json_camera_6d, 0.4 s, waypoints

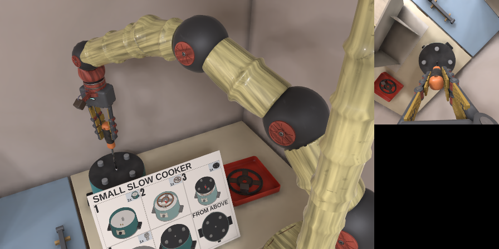R -258 26 1119, 6 78 62, -92 -19 34, 31. Base. Camera 976, -4 -80 -59
{"arm": {"position": [-0.258, 0.026, 1.119], "rotation": [-0.385, 0.590, -0.709, -0.921, -0.194, 0.338], "gripper": 0.031}, "base": [0.000, 0.000, 0.000]}

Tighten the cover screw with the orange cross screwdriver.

{"arm": {"position": [-0.259, 0.029, 1.122], "rotation": [-0.971, 0.190, -0.146, -0.230, -0.567, 0.791], "gripper": 0.021}, "base": [0.000, 0.000, 0.000]}
